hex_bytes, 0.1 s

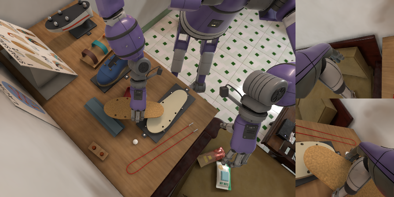R 3 741 258, -2 100 0, -4 0 -100, 84, tips 16 -3 124, 21 96 125, 4 98 125, -13 99 121. L 272 555 81, 0 100 0, 8 0 100, 96, tips 15 12 123, 21 -106 124, 4 -106 125, -13 -107 122. Base. Camera 814, 4 92 38, 100 -5 0

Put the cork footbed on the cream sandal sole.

9027E57E88108096AE465800800800800800800800800800800800800800800800800800800000800800800800800800800800800800800800800800800
